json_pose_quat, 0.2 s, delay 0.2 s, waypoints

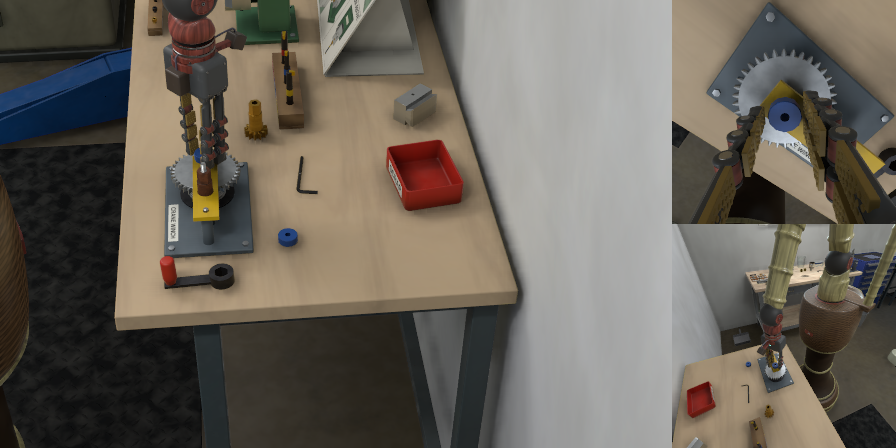R 512 57 102, -1 -1 -100, 36 -93 0, 36. Camera 69 -1293 1181, 34 67 -66, 90 -44 1
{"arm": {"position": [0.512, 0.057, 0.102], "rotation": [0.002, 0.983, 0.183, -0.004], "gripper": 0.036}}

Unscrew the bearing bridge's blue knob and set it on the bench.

{"arm": {"rotation": [0.002, 0.983, 0.184, -0.004], "gripper": 0.022}}
